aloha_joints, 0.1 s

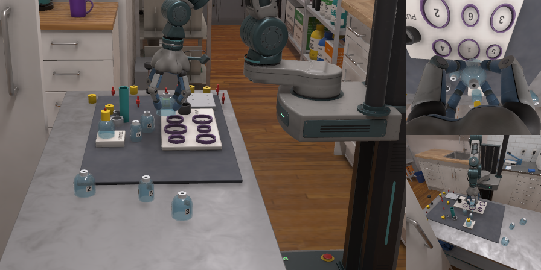R joints 17 -32 2 135 0 37 -34, 504 28 121, 10 3 -99, 65 76 9, 51, tips 0 -34 157, 35 0 157, 0 35 157, -35 0 157. Torso joints 592. Camera 539 1809 743, -7 -92 -38, -100 7 2
[0.300, -0.560, 0.034, 2.348, -0.002, 0.652, -0.600, 0.32, 0.000, -0.034, 0.157, 0.035, 0.000, 0.157, 0.000, 0.035, 0.157, -0.035, 0.000, 0.157, 0.592]

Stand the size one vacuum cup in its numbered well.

[0.326, -0.574, 0.052, 2.469, -0.004, 0.523, -0.611, 0.22, 0.000, -0.023, 0.153, 0.017, 0.000, 0.151, 0.000, 0.018, 0.151, -0.017, 0.000, 0.151, 0.592]
